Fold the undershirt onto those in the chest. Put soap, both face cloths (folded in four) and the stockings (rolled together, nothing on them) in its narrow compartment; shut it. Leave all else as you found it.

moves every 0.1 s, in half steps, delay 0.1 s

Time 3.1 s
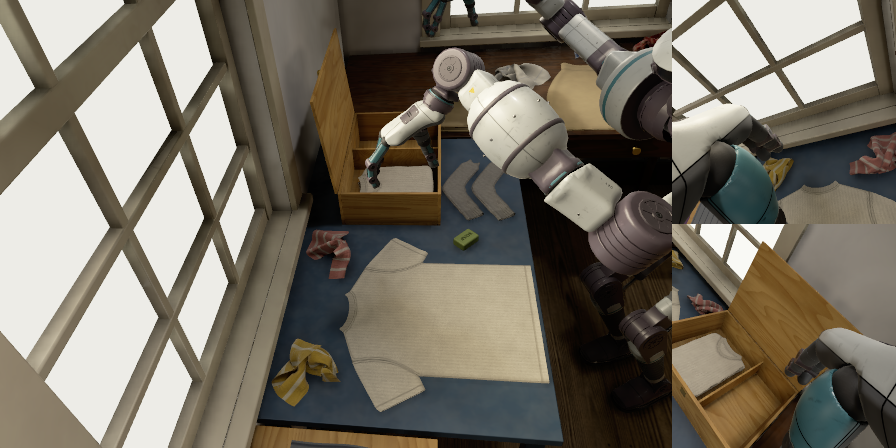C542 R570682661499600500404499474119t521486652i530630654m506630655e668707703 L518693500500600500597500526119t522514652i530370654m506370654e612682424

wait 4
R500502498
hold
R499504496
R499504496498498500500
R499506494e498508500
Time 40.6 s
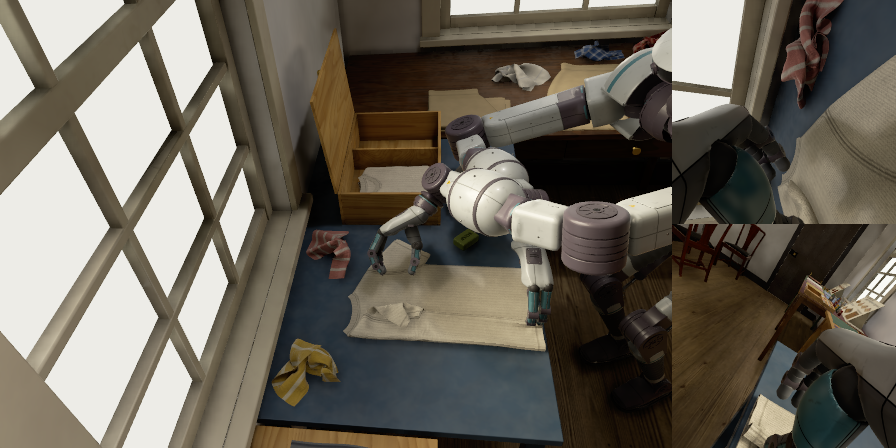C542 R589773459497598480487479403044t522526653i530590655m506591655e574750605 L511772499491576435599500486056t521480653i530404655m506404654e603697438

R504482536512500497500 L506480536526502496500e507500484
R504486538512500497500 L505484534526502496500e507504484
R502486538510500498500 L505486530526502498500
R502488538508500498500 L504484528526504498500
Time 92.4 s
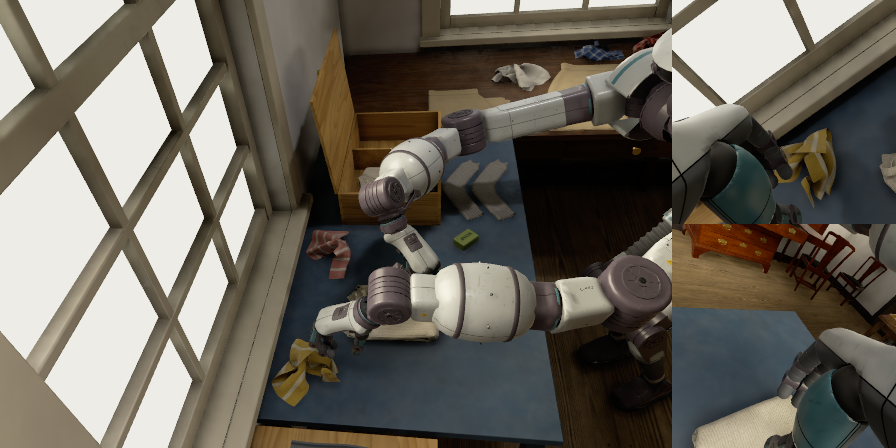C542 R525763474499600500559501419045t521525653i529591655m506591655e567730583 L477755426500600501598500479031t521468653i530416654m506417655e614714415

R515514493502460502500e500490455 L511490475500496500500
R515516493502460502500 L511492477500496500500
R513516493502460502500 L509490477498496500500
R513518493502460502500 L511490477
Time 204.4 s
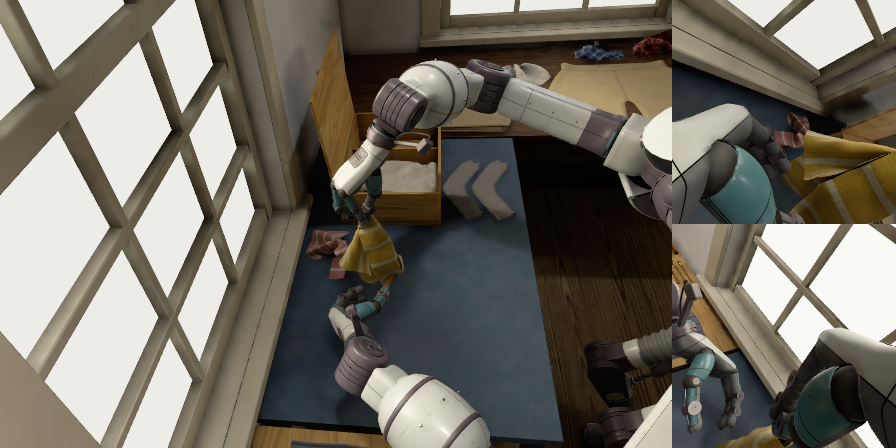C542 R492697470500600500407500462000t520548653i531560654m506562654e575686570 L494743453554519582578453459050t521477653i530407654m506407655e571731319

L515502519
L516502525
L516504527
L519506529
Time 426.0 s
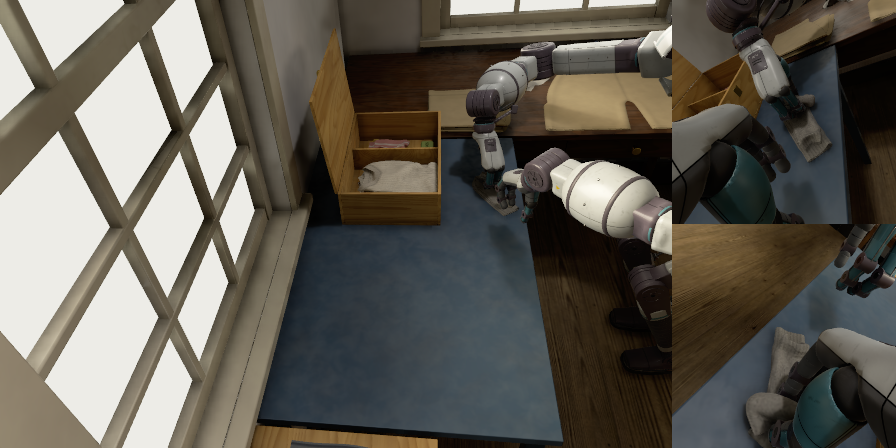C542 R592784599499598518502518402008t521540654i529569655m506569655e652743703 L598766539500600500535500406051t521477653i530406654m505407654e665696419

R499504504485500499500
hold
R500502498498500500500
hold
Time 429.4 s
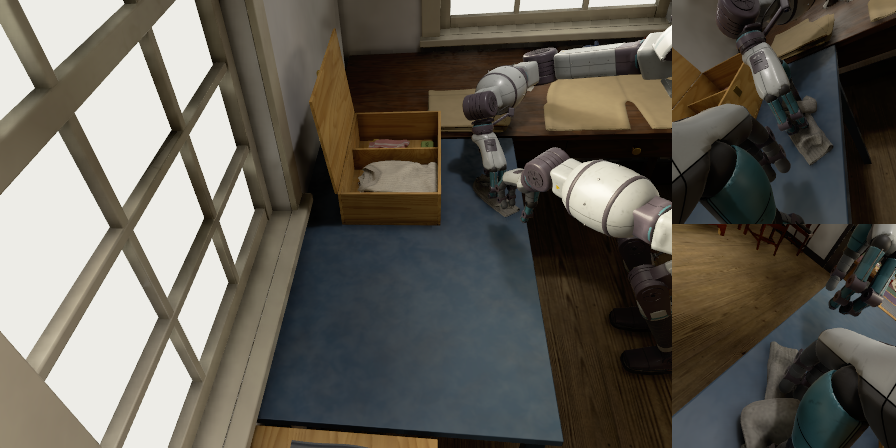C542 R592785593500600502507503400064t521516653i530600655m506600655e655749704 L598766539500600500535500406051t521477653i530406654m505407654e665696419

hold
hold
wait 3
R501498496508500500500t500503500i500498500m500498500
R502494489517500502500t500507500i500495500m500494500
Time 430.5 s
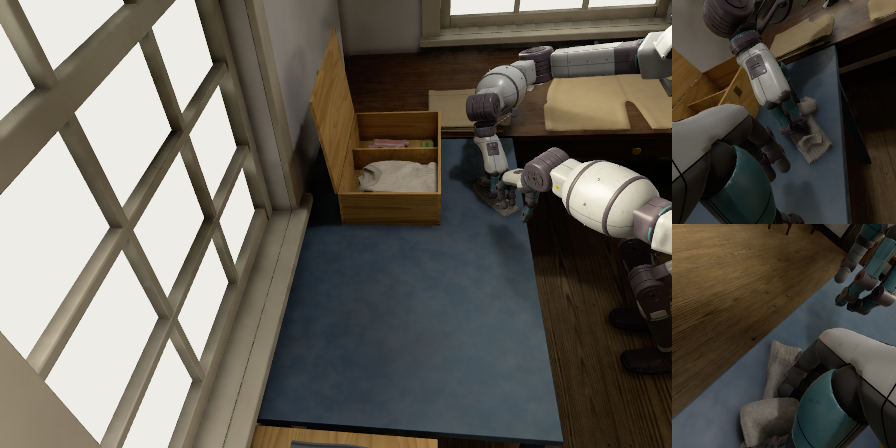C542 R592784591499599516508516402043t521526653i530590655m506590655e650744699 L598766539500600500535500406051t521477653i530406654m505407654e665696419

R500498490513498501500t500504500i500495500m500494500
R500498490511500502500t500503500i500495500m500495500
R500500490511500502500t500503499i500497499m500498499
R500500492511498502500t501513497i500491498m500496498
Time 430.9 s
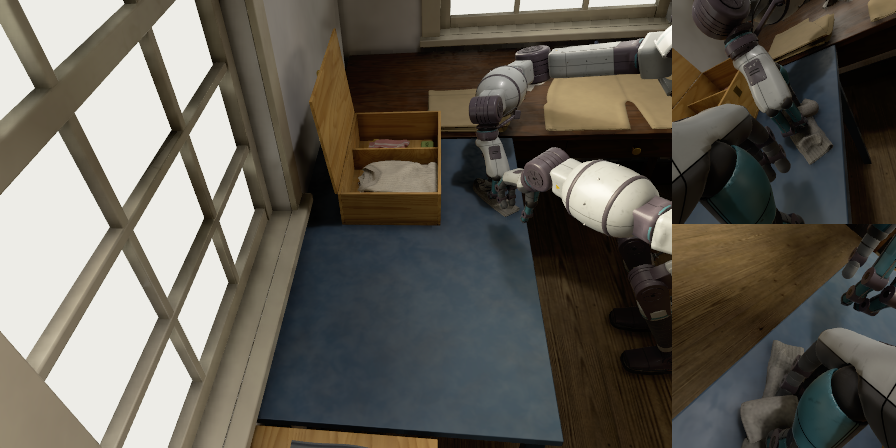C542 R592783590497597525508525403029t521532653i530582655m506582655e646742695 L598766539500600500535500406051t521477653i530406654m505407654e665696419

R502500489512498499500t502520494i500487496m500493497e482480484
R502500489513498501500t501515496i500490497m500495498
R500500490513498501500t501506499i500496499m500497500
R500500490513498501500t500499501i500500501m500500501
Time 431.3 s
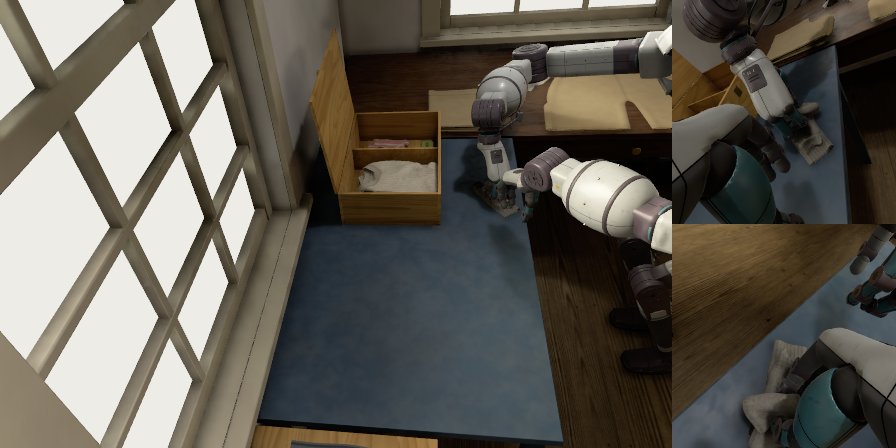C542 R592783588496594533509533406007t522546650i530572652m506576652e642738692 L598766539500600500535500406051t521477653i530406654m505407654e665696419

R500500492508498500500t500497501i500501501m500501501
R501500496504498501500t500496501m500500501
Ri500500501
Rt500497502i500501501
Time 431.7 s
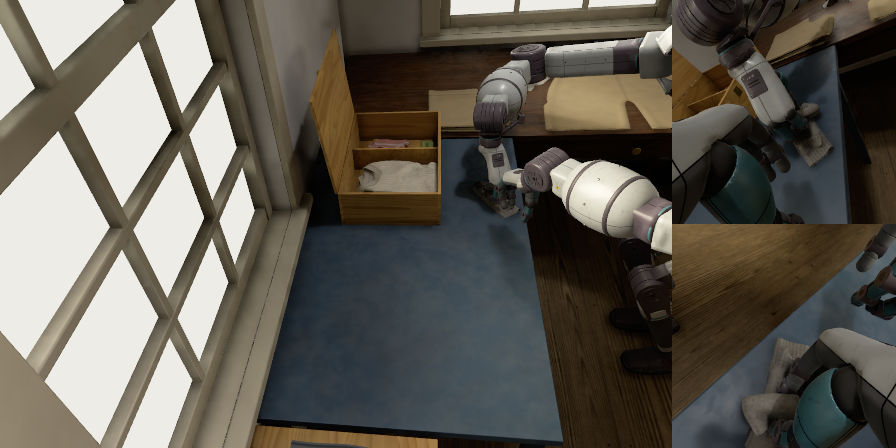C542 R592783587496593538510538408012t522543651i530574653m506577654e640737688 L598766539500600500535500406051t521477653i530406654m505407654e665696419

Rt499497501
hold
hold
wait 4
R500498500491502498500t500499500i500501500
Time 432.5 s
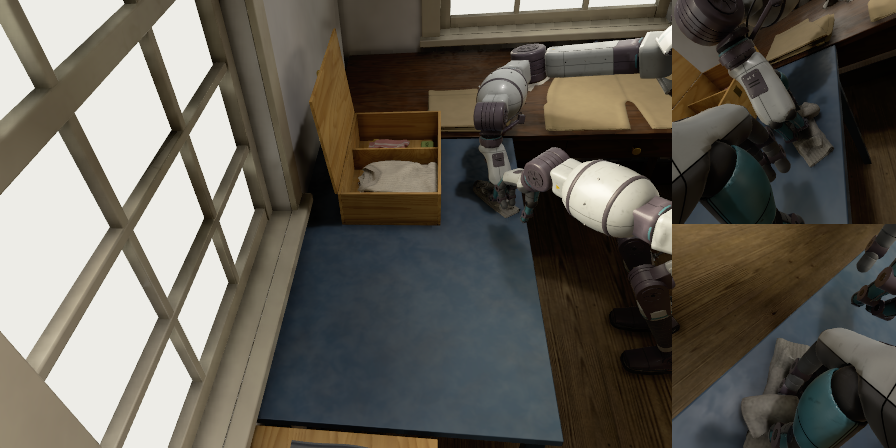C542 R592783587496593538510538408015t521539652i530575654m506576654e640737688 L598766539500600500535500406051t521477653i530406654m505407654e665696419

R498496502481504498500t500495501i500505501m500504501
R499498504477504497500t500488501i500513501m500512501
R499500506477504497500t500485500i500517500m500515500
R499500504479504498500t500487500i500514500m500513500
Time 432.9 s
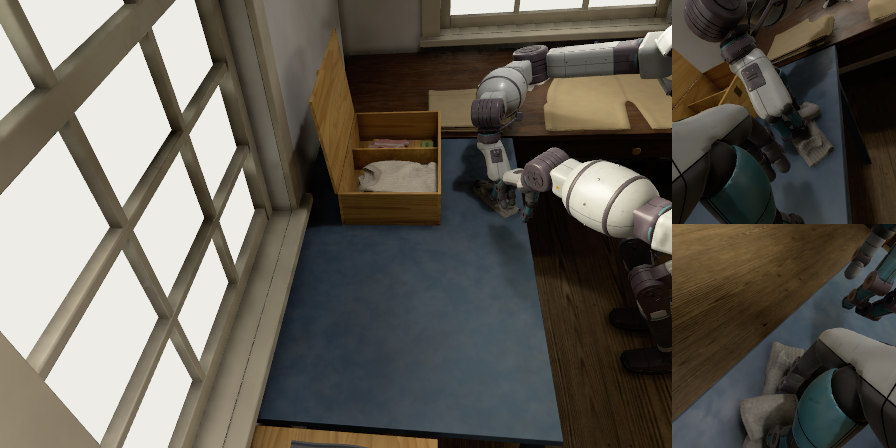C542 R592783587498596526509527404030t521532653i530583655m506583655e643740692 L598766539500600500535500406051t521477653i530406654m505407654e665696419

R499500504479506498500
R498498502479506498500t500497500i500503500
R499500504481506498500
R498500502482506500500
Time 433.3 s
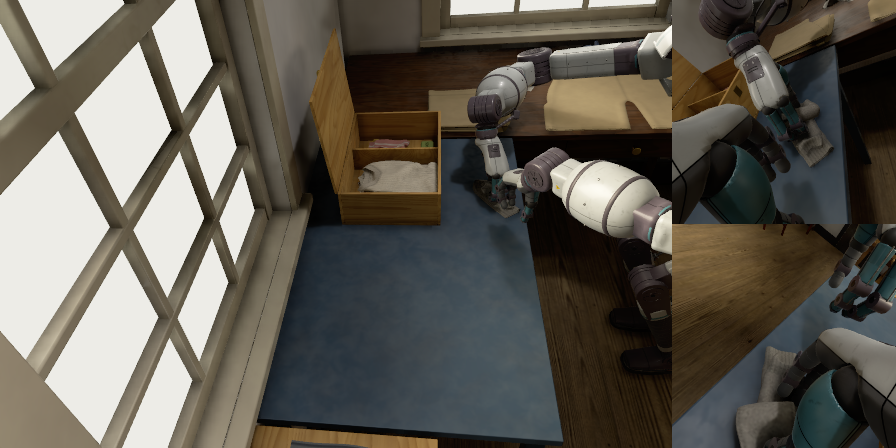C542 R592783587499599512505512401050t521522653i530593655m506593655e648745697 L598766539500600500535500406051t521477653i530406654m505407654e665696419

R498502502482506500500
R498498502481506498500
R500498500483504498500
R498498500488504501500
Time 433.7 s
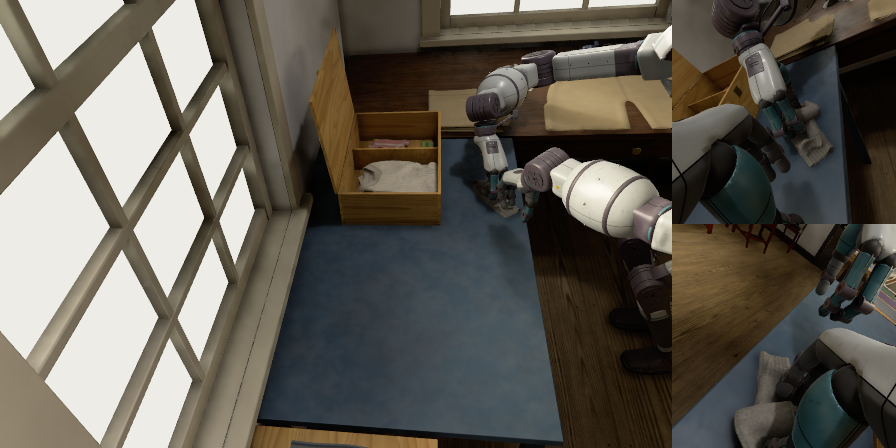C542 R592783587500600498501498400050t521522653i530594655m506593655e654750701 L598766539500600500535500406051t521477653i530406654m505407654e665696419

R500502500494502501500
hold
hold
hold
hold
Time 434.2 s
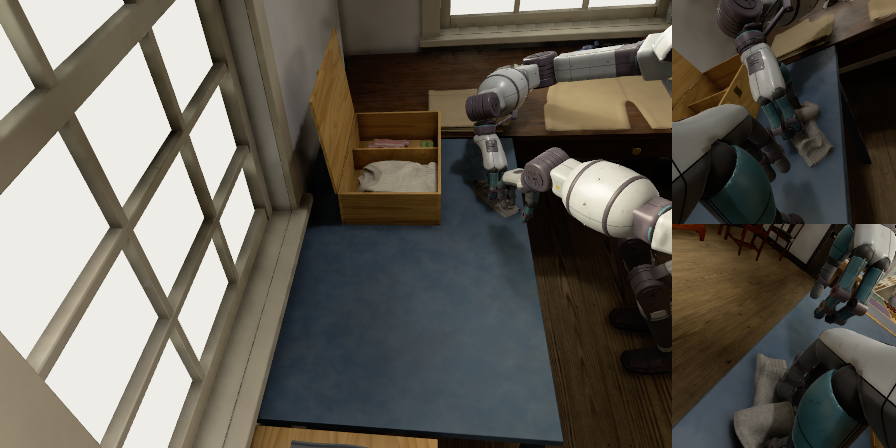C542 R592783587500600496500496400050t521522653i530594655m506593655e656751702 L598766539500600500535500406051t521477653i530406654m505407654e665696419

R499494506485498499500t500504500i500496500m500496500e515508513
R501490512473496498500t500508500i500493500m500493500
R500488518465496498500t500511500i500490500m500490500
R502490518465496500500t500511500i500489500m500489500
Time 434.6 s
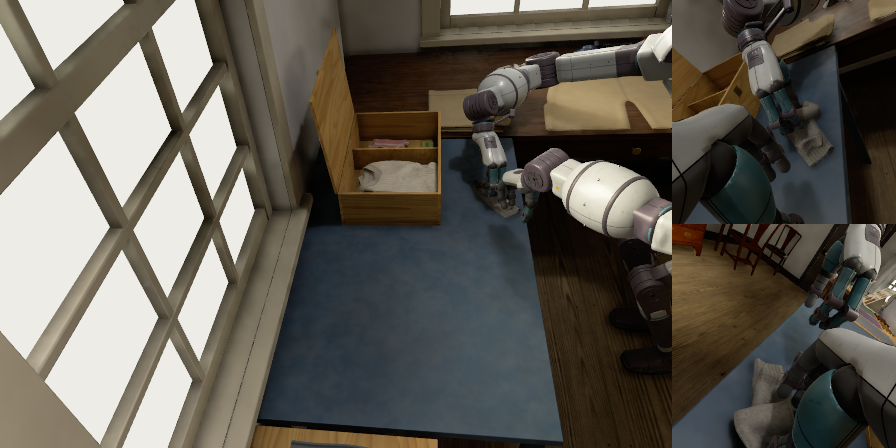C542 R592781588501599484502484401041t521527653i530589655m506589655e658753704 L598766539500600500535500406051t521477653i530406654m505407654e665696419

R500492516469494499500t500510500i500489500m500493500
R501496512477492499500t500502500i500494500m500494500
R500500510485490499500t500502500i500496500m500496500
R500502508494490499500t500499500m500499500
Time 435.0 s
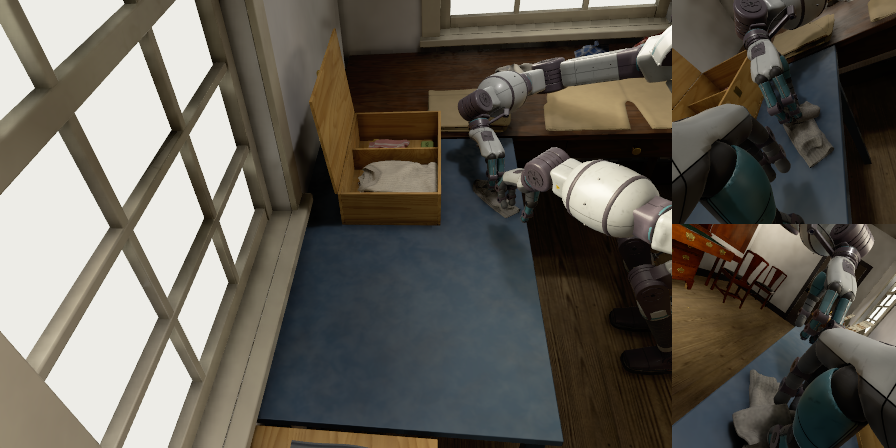C542 R592779590502594466507466406021t521536653i530578655m506579655e665760707 L598766539500600500535500406051t521477653i530406654m505407654e665696419

R501504506502490500500t501509498i500493498m500497499
R500502502510490500500t502517495i500488496m500495497
R502504498521490503500t502517495i500488496
R501508496530492504500t501509498i500494499m500497499e462458488
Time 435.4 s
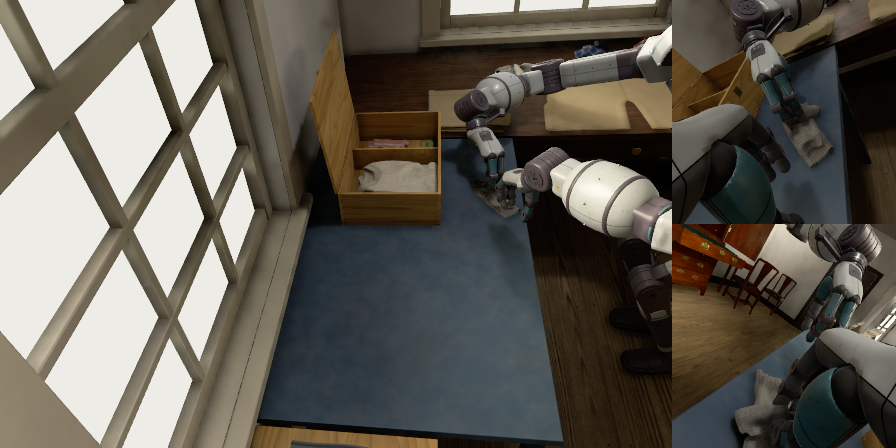C542 R593780591504596471514470406004t522547650i530570652m506574652e663759705 L598766539500600500535500406051t521477653i530406654m505407654e665696419

R503508495536492506500t500503500i499497500
R503510495536494506500t500502500i499498500m500500501
R503508493534496507500t500501500
R501508494532498505500t500499500i500499500m500500501
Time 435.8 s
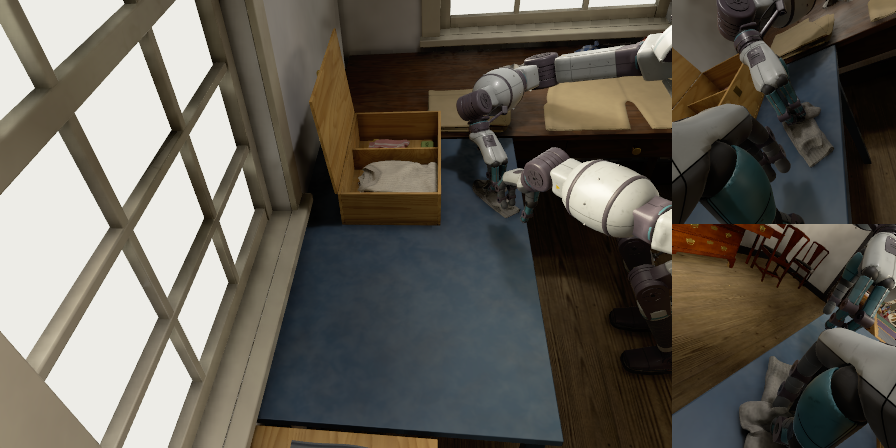C542 R593783591502600492518492402005t522546651i529570653m506573653e657752703 L598766539500600500535500406051t521477653i530406654m505407654e665696419

R499504496521498503500t500498501i500500501
Rt500498501
Rt500498501i500501500
hold
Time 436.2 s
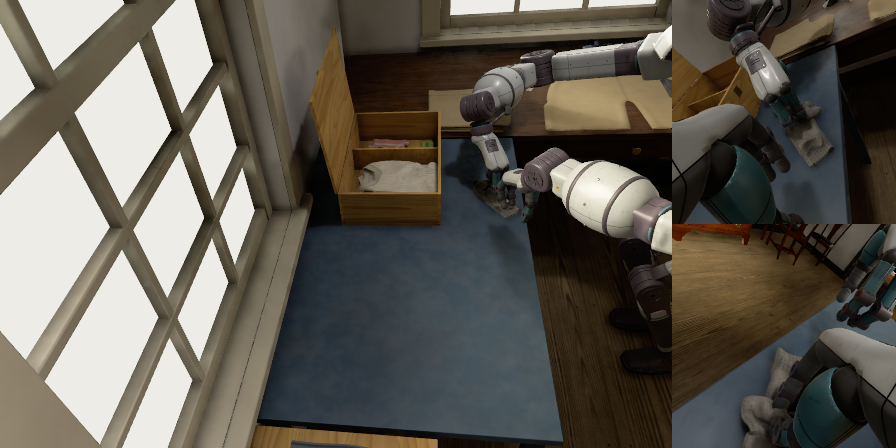C542 R593783591500600504519504402008t522543652i529570654m506573654e652748700 L598766539500600500535500406051t521477653i530406654m505407654e665696419

hold
hold
Rt500499500
R500500500509500502500t500497501i500502501m500502501
R500498500522500505500t500488501i501513502m500512502
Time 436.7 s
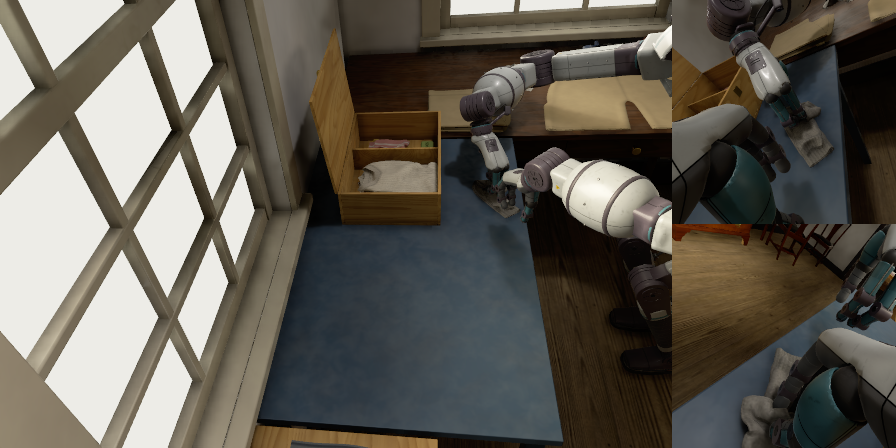C542 R593783591500600504519504402009t521542653i529571654m506573654e652748700 L598766539500600500535500406051t521477653i530406654m505407654e665696419

R498496498532502507500t500479501i500519501m500519501
R499496496539502508500t500477500i500523500m500523500e458450468
R499494496541504507500i500521498m500515499
R501492496539504508500i500517498m500509499
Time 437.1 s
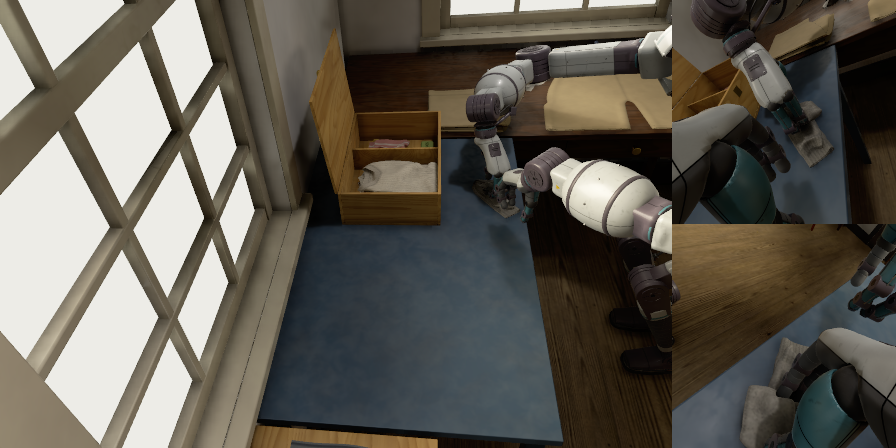C542 R592782592495596526517527405051t521521654i530592655m506594655e646742696 L598766539500600500535500406051t521477653i530406654m505407654e665696419

R502494498532504505500i500512499
R502494500526504505500
R500494502517504502500i500498501
R499496506506504501500i500495501
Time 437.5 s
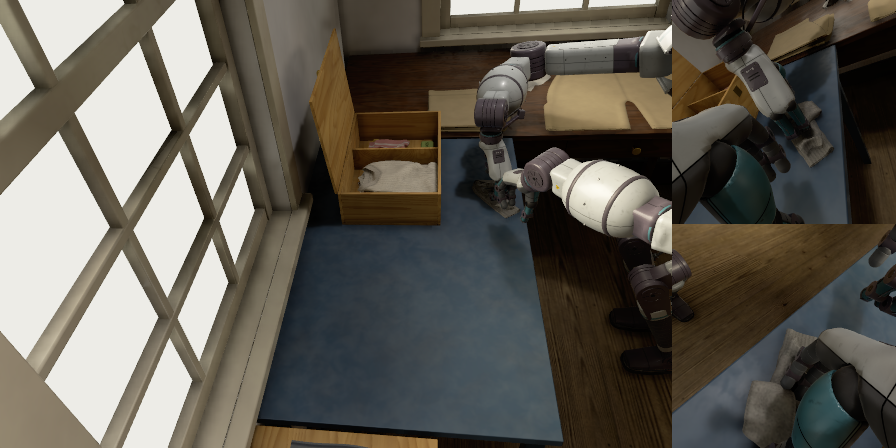C542 R592780592493588547512548413066t521516653i530606654m505600654e638733688 L598766539500600500535500406051t521477653i530406654m505407654e665696419

R498498509496504499500i500493501
R498498511489504498500
R499500513483502498500i500498500
R499502515479502498500
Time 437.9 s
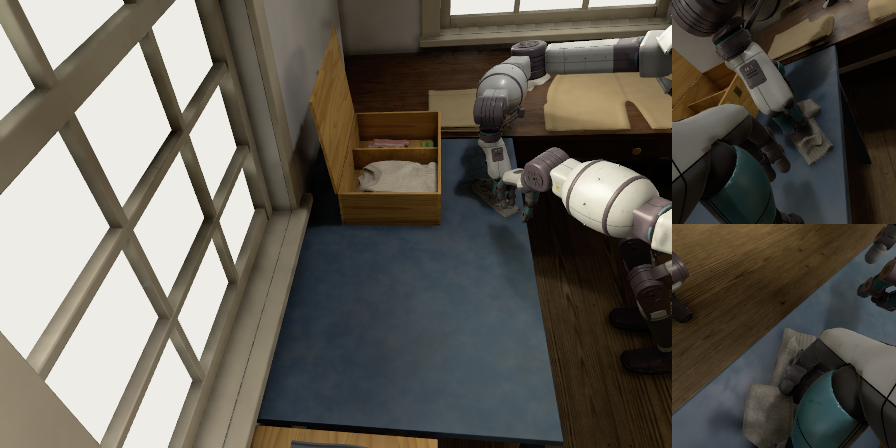C542 R592780594495590543511544411062t521516653i530599655m505600654e640734690 L598766539500600500535500406051t521477653i530406654m505407654e665696419

R499504515473502498500
R500504516469502497500
R498506517466502495500e542530544
R498508519466502495500
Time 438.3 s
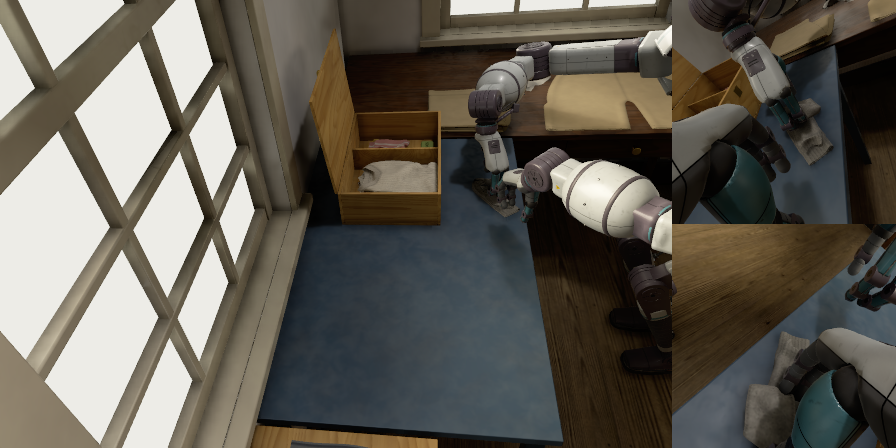C542 R592781596497597525510526404062t521516653i530599655m505600654e647739697 L598766539500600500535500406051t521477653i530406654m505407654e665696419

R498510517468500495500
R499510513470500496500
R498510509475500497500
R497510507477502497500
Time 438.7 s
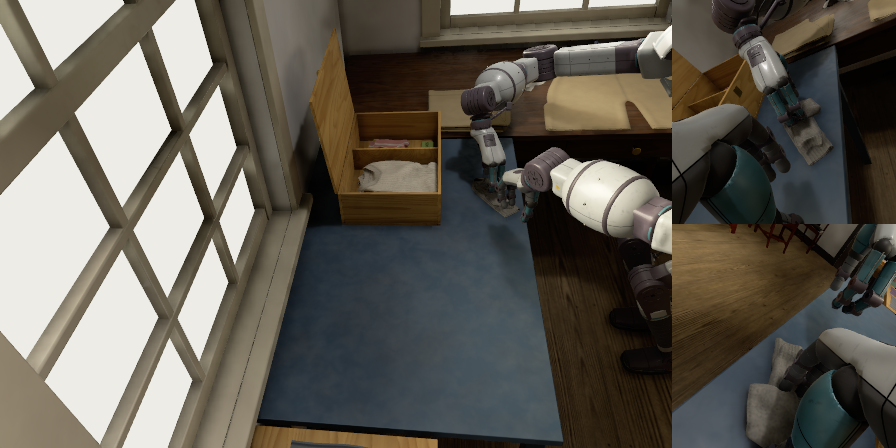C542 R592783598499600504511504401062t521516653i530599655m505600654e655746705 L598766539500600500535500406051t521477653i530406654m505407654e665696419

R499510504479500497500
R501508504481500498500
R501506504487500499500
hold
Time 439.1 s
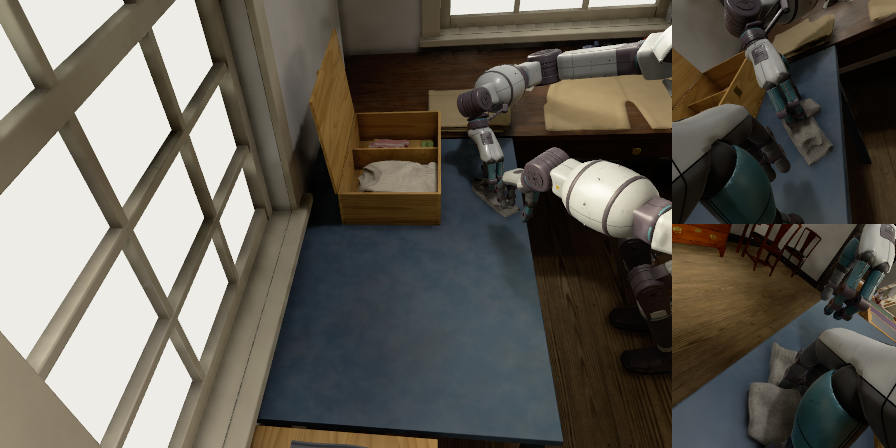C542 R592784598501599490511490401062t521516653i530599655m505600654e661752707 L598766539500600500535500406051t521477653i530406654m505407654e665696419

R500500500498500500500
hold
hold
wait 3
R500500502498500498500t500501500i500498500m500499500
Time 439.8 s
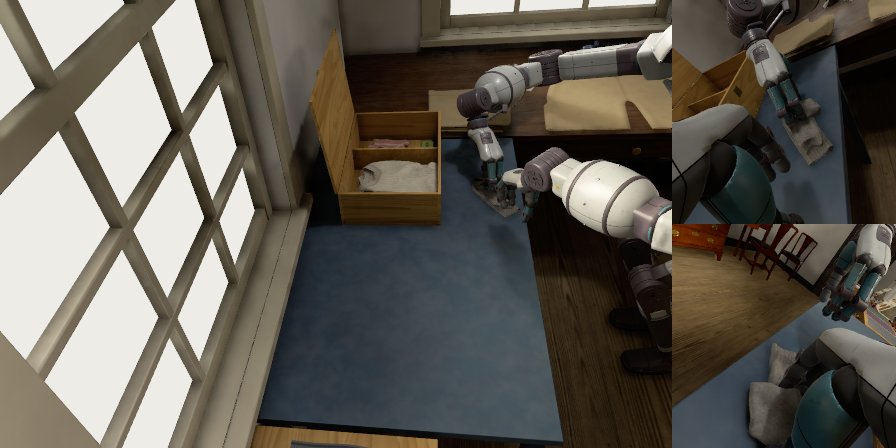C542 R592785598501599488511488401062t521516653i530599655m505600654e662753708 L598766539500600500535500406051t521477653i530406654m505407654e665696419

R499500504496498499500t500505500i500495500m500495500
R499500506496498499500t500508500i500491500m500492500
R499500504496498499500t500511500i500489500m500489500
R499500504t500511500i500489500m500489500
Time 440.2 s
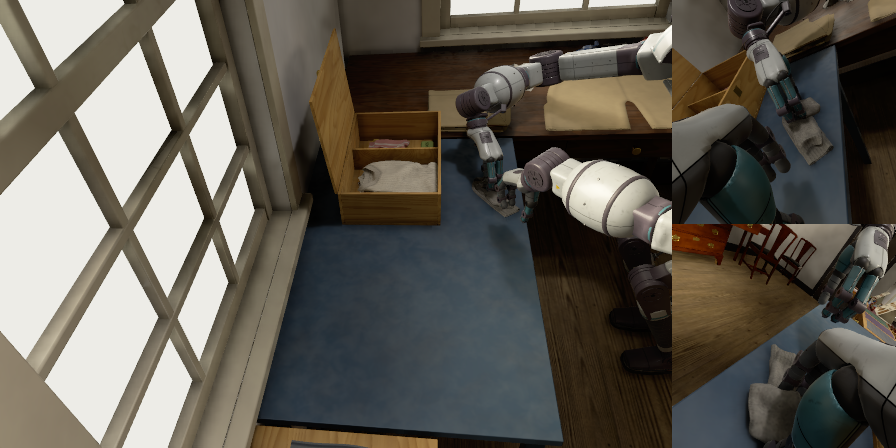C542 R592784599502599486512486402051t521521653i530593655m506594654e663754708 L598766539500600500535500406051t521477653i530406654m505407654e665696419

R499500506496498501500t500510500i500489500m500489500
R499500506496498501500t500510500i500495500m500490500
R499500506496498499500t500508500i500495500m500495500
R499500506496498499500t500504500i500496500m500496500
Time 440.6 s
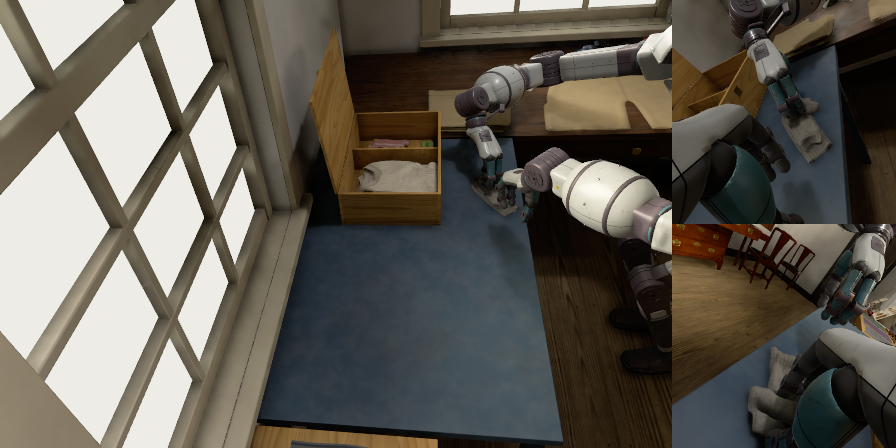C542 R592784600502599483513483402027t521533654i530582655m506581654e664754709 L598766539500600500535500406051t521477653i530406654m505407654e665696419

R499502506494496499500t500500499i500499500m501500500
R499502504494496499500t501508497i500493498m500496499
R499502504494498499500t501517495i500489497m500493498
R499500504496498499500t501517496i500488497
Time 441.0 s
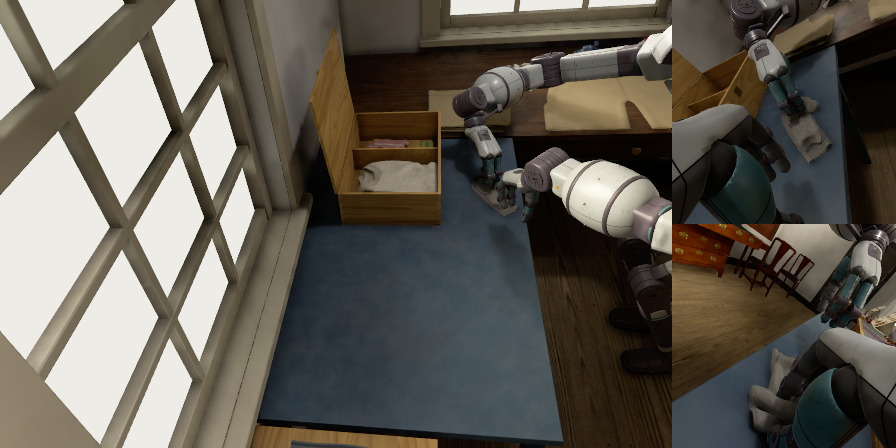C542 R592784601503598479515479404013t522542651i530575653m506577654e665756709 L598766539500600500535500406051t521477653i530406654m505407654e665696419

R499500506496496499500t501511497i500493498
Rt501506499i500496499
R500500502498498498500t500502500i500498500m500498500e500496502
Rt500500501i500499500m500499500
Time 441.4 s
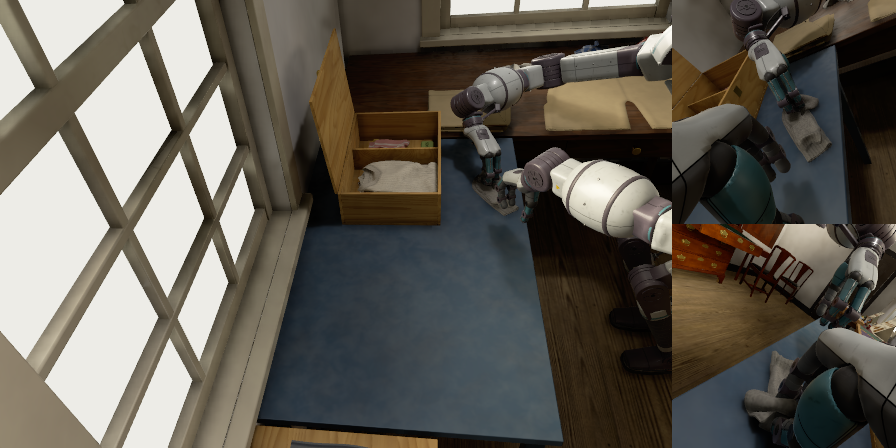C542 R592784601504597477517476404008t522545651i530574653m506574653e665757709 L598766539500600500535500406051t521477653i530406654m505407654e665696419

Rt500499501i500499500m500499501
Rt500499500
Rt500499500
Ri500500501
Rt500499501
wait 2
Rt500501500m500499500
hold
